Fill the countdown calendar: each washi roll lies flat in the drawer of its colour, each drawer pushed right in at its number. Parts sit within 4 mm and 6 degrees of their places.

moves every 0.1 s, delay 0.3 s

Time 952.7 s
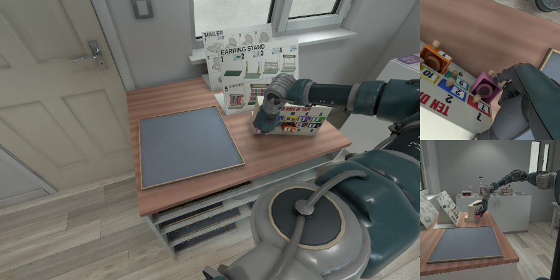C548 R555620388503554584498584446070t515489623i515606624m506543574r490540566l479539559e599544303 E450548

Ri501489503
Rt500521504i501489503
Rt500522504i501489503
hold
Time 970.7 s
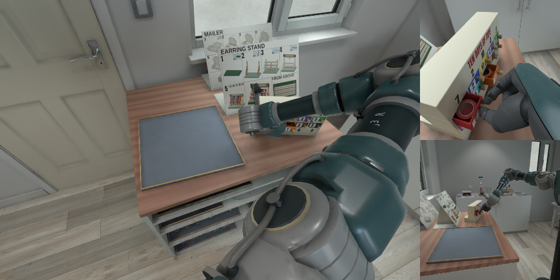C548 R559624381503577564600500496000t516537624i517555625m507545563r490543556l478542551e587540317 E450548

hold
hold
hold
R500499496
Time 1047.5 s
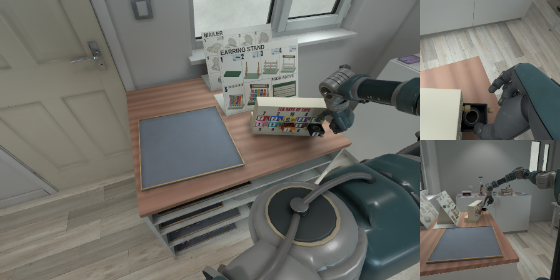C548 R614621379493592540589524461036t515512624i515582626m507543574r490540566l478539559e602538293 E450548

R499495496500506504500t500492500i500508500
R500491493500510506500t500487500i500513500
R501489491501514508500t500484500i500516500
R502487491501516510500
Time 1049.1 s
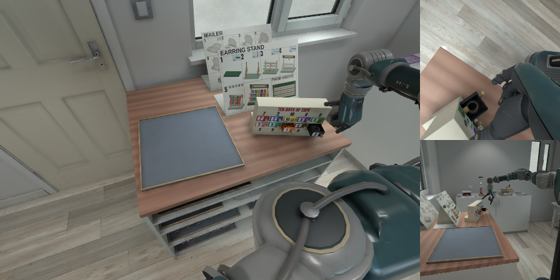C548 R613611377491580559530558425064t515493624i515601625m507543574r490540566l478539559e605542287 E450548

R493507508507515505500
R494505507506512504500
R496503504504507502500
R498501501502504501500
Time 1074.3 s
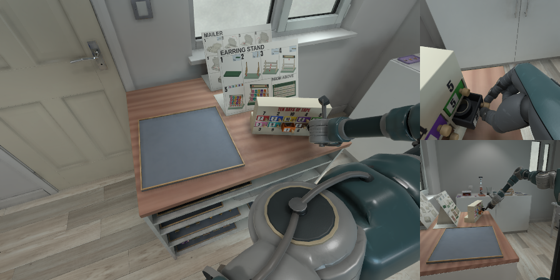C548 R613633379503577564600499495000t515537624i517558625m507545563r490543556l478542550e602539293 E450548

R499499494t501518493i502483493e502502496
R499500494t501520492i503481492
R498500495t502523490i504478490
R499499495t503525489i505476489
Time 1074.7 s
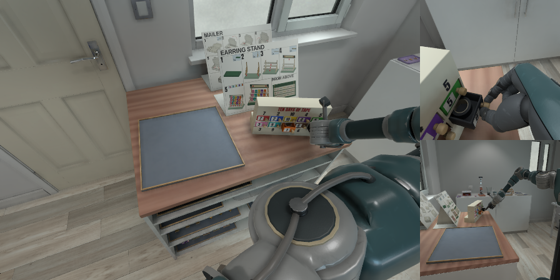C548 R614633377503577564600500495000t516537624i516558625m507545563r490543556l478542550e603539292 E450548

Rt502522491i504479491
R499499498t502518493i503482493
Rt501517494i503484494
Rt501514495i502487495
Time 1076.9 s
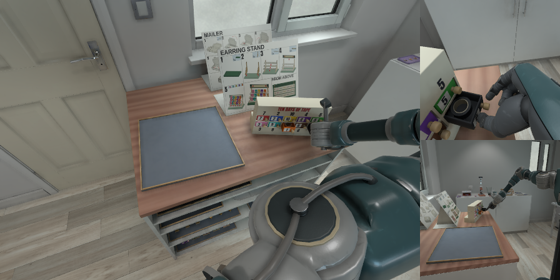C548 R613633376503577564600499495012t515528624i516566625m507543572r490541565l478539558e603539291 E450548

R501488500496501504500
R503493505493502506500t500493500i500507500
R504496508491503507500t500488500i500512500
R504497509490504507500t500486500i499514500
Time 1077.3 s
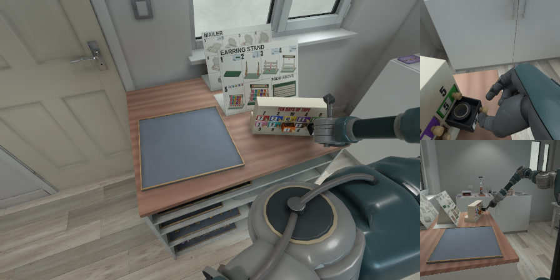C548 R614628374503577563600500495012t515528624i516566625m507543574r490540566l478539559e604535288 E450548

R504497510490504508500t500490500e495500513
R504497509491503508500e496503512
R504498508491503507500e496504512
R503499506492502506500
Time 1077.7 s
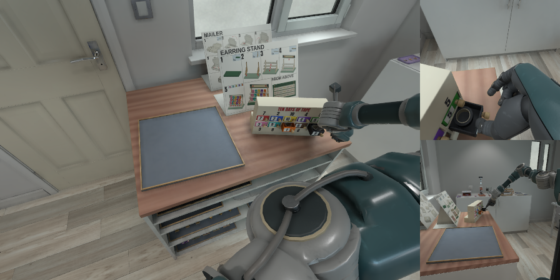C548 R615626377498585553599509490028t515517624i515577625m507543574r490540566l479539559e602532290 E450548

R501499505495502504500
R500498502497501502500
hold
R499499500500500500500
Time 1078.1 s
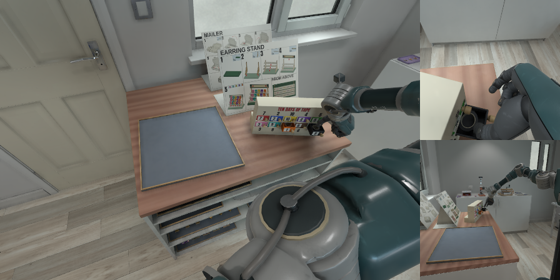C548 R617626380491590542597517484036t515512624i515581625m507543574r490540566l479539559e601532294 E450548

hold
hold
hold
R500505503
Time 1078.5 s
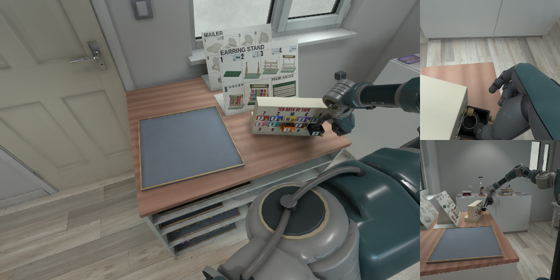C548 R617626381489591540597519483036t515512624i515581625m507543574r490540566l479539559e600533295 E450548

R501511506
R502514507
R503513505
R503511503
R502509502
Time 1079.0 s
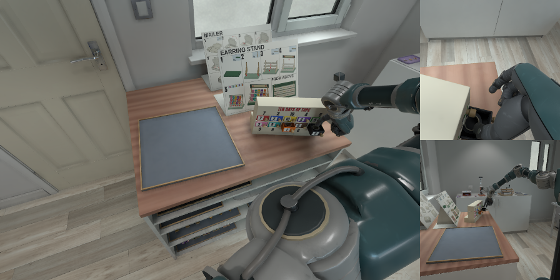C548 R618628382489591540597519483036t515512624i515581625m507543574r490540566l479539559e600534297 E450548

R501506499
R499502496
R498500495
R498498496
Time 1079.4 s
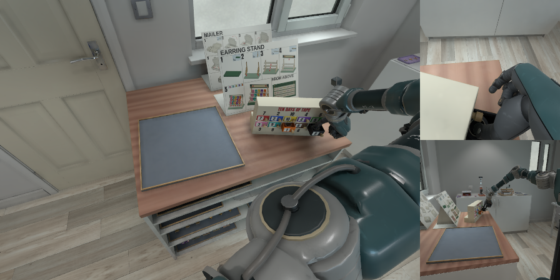C548 R619633384489591540597519483036t515512624i515581625m507543574r490540566l479539559e598537300 E450548

R497493496
R495487495500501500500
R492482494500503501500
R491480494499506502500e503497493
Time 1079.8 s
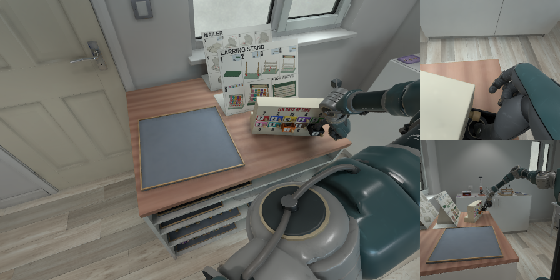C548 R619634383489591540597519483036t515512624i515581625m507543574r490540566l479539559e599536300 E450548

R491480494498511503500
R491482495498514504500
R492487496498513504500
R495491498499509503500
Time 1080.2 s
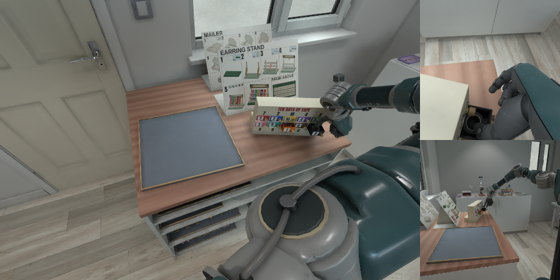C548 R617627381490591540596520478036t515512624i515581625m507543574r490540566l479539559e600534296 E450548

R497496499
R498498499
hold
hold
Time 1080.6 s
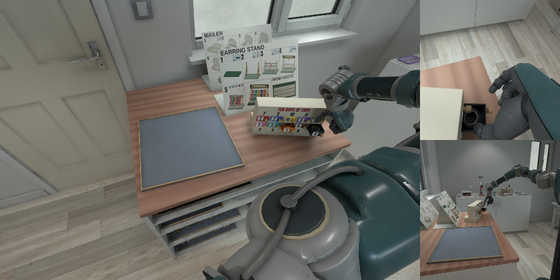C548 R615622379493592539589524462036t515512624i515581625m507543574r490540566l479539559e600533296 E450548

R500498498500503502500t500498500i500502500e501508499
R500495496500506504500t500493500i500508500e501507498
R501491493501510506500t500487500i500513500
R502487491501513508500t500485500i500515500
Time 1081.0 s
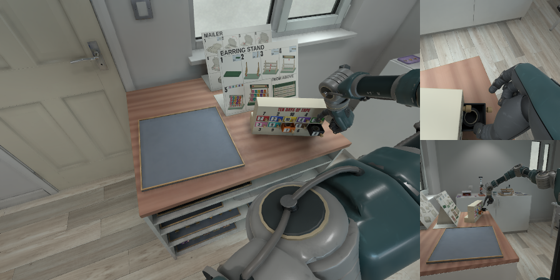C548 R614621379492592539589524461036t515512624i515581625m507543574r490540566l479539559e600533296 E450548

R501487491501515510500t500489500
R501487491502516511500
R501488492503516510500
R500488493504515509500
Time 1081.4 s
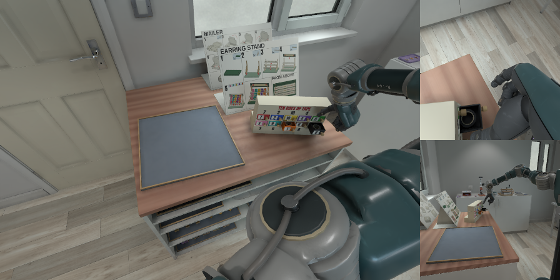C548 R615616377490590542579533448058t515497624i514597625m507543574r490540566l479539559e601532293 E450548

R498489496504515509500
R496491499504515509500e503507497
R495495503505516509500e503510500
R494499506506516508500e502510502
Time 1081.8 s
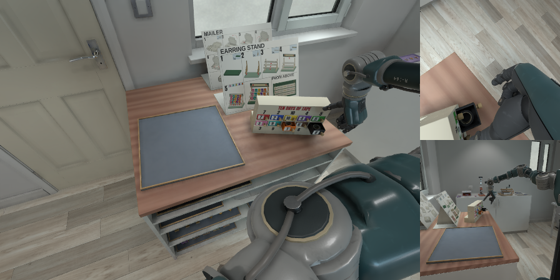C548 R615611374488586549559546434063t515494624i515599625m507543574r490540566l479539559e602532289 E450548

R493503508506516508500
R492505509506515507500
R493507509507515506500
R493508509508516506500
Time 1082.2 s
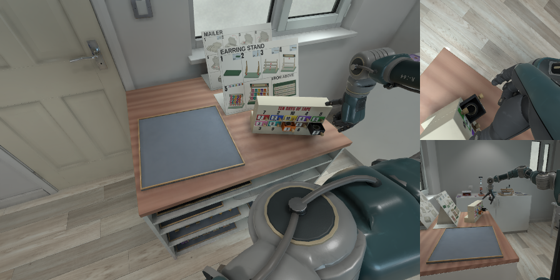C548 R614609376489581558536557427063t515494624i515599625m507543574r490540566l479539559e604534287 E450548

R493508508508516506500
R493507508508514505500
R494505506506511504500
R496503504504508503500
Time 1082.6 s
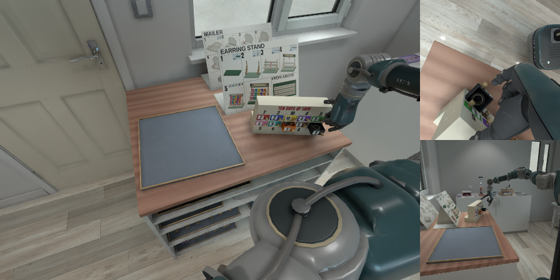C548 R612612381497574568513567427063t515494624i515599625m507543574r490540566l479539559e604537288 E450548

R497501502
hold
hold
R499500499
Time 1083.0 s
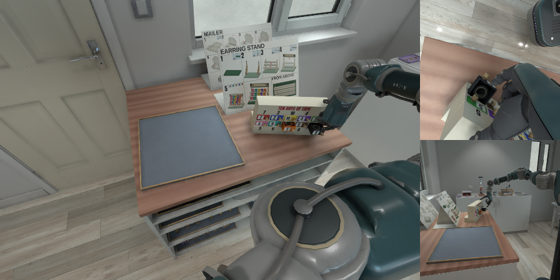C548 R610614384503568573499573432063t515494624i515599625m507543574r490540566l479539559e604539288 E450548

hold
R499503499501500500500
R499507500502500500500
R499511499503501500500e502510499
R498512499504500499500e502509498
R499513498505500499500
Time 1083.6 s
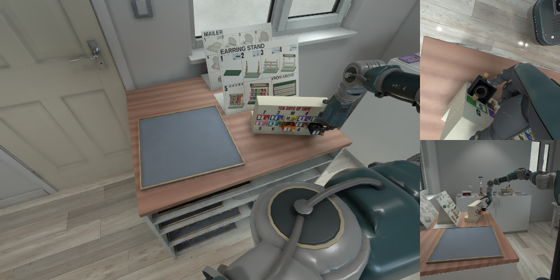C548 R610615384503568573499574432063t515494624i515599625m507543574r490540566l479539559e604539288 E450548

R499514499504500500500t500506501
R499513499503500500500t500510502
R498510499502500500500t500515504
R499508500502500500500t500518504
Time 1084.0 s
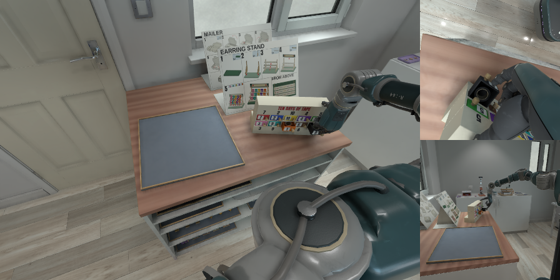C548 R610619384504563578499578437070t515486622i515599625m507543574r490540566l479539559e606541286 E450548

R499505501502500499500t500521505
R499502501502500499500t500523505
R499501501501500500500t500524505i501499501
R499502501501500501500t500525505
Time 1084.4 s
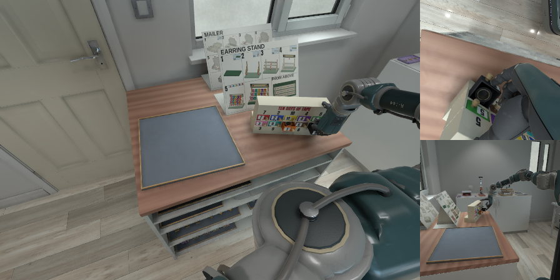C548 R611621384504557582498582443075t515482621i515600625m507543574r490540566l479539559e607542284 E450548

R498502501501500500500t500526505i501495502
Rt500527504i501493502
R499503501500500500500t501527504i501492502
R499504500t500527503i501491502
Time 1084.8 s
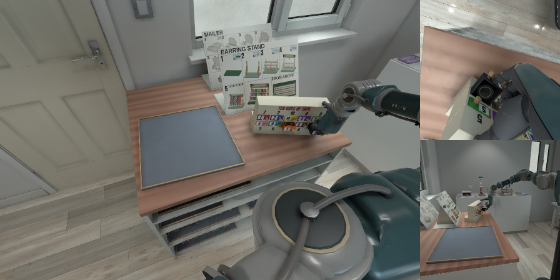C548 R611620385504553585498585447072t515486622i515604624m507543574r490540566l479539559e607542283 E450548

Rt500527503i501491502
Rt500527503i501491502
Rt500528504i501491503
Ri501491503
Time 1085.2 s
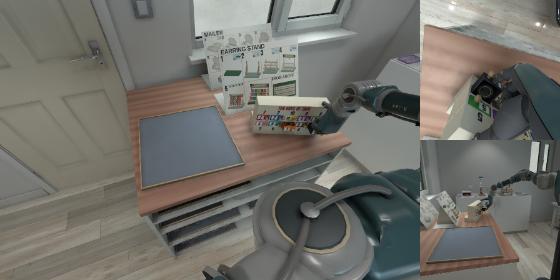C548 R610620386504552585498585448069t515489623i515603624m507543574r490540566l479539559e607542283 E450548

Ri501490503
R499505501501500499500i501490502
R499505502503500499500t500527504
R499505502504500499500
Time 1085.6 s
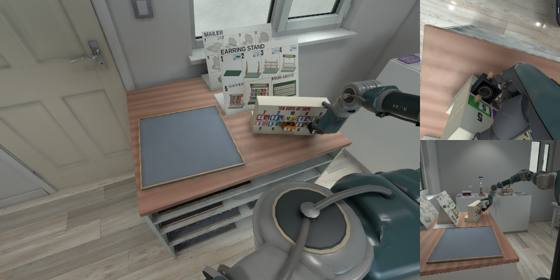C548 R611620385504552585498585448069t515489623i515602625m507543574r490540566l479539559e607542283 E450548

R499505501503500500500
Rt500525503
hold
Rt500525503i501494501
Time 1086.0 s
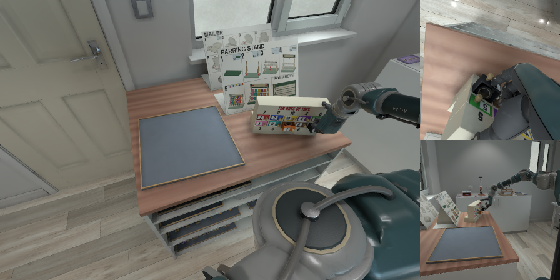C548 R611620386504548587498588452066t515490624i515599626m507543574r490540566l479539559e607542282 E450548

hold
R498504500500500499500
R498505501501500499500
R499505501502500499500
R499505501503500499500
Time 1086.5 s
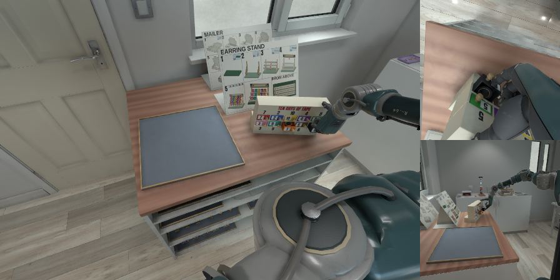C548 R611620386504547588498588453066t515490623i515599625m507543574r490540566l479539559e608543281 E450548

R499505501503500500500
R499505501503499500500t499524503
R499505501502499499500i501494502
R499504501501500499500
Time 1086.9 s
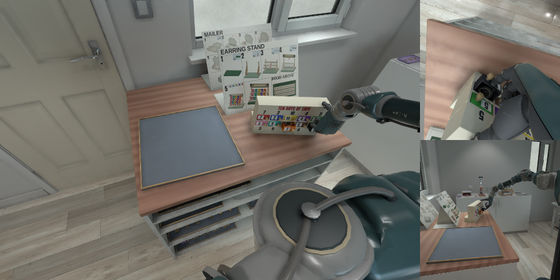C548 R610620387504543590498590457066t515490624i515599625m507543574r490540566l479539559e608543281 E450548

hold
hold
R499505501501500499500t499523503
R499505501503500499500i500494501
